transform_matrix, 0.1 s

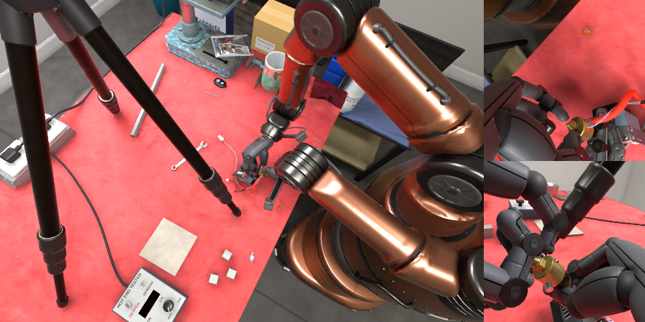R 107 -484 819, 57 42 -71, 71 -69 16, 0, tips 13 40 102, 19 37 104, 4 36 101, -8 37 47. L 95 -465 859, -8 -72 -69, 41 -65 64, 8, tips 15 -25 91, 15 -54 92, 5 -37 61, -8 -34 54. Camera 358 -435 1466, -38 -15 -91, -49 87 6
right matrix: 0.424 0.706 0.567 0.107 0.593 -0.690 0.415 -0.484 0.685 0.160 -0.711 0.819; gripper: 0.000; thumb: 0.013 0.040 0.102; index: 0.019 0.037 0.104; middle: 0.004 0.036 0.101; ring: -0.008 0.037 0.047
left matrix: 0.908 0.411 -0.079 0.095 0.233 -0.654 -0.719 -0.465 -0.347 0.635 -0.690 0.859; gripper: 0.008; thumb: 0.015 -0.025 0.091; index: 0.015 -0.054 0.092; middle: 0.005 -0.037 0.061; ring: -0.008 -0.034 0.054

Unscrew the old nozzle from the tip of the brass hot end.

right matrix: 0.423 0.706 0.568 0.107 0.592 -0.690 0.416 -0.484 0.685 0.160 -0.710 0.819; thumb: 0.022 0.069 0.082; index: 0.009 0.014 0.087; middle: 0.003 0.026 0.094; ring: -0.008 0.036 0.047
left matrix: 0.908 0.411 -0.078 0.095 0.234 -0.653 -0.720 -0.465 -0.347 0.636 -0.689 0.859; gripper: 0.007; index: 0.015 -0.053 0.092; middle: 0.005 -0.037 0.062; ring: -0.008 -0.033 0.055
